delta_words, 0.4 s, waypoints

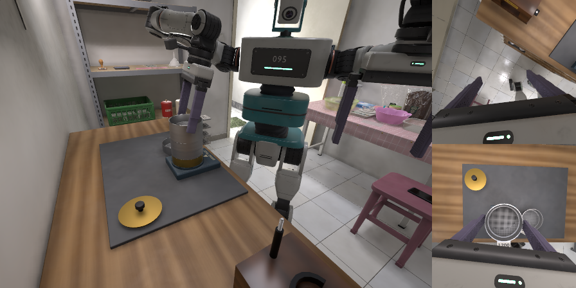R -86 212 555, -23 97 -10, -39 0 92, 107. L 328 173 353, 0 100 0, -93 0 37, 128. Base. Camera 384, 1 46 89, 100 -2 0

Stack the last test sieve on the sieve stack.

R up 6 ccw 1 open 9 L down 1 B500500500
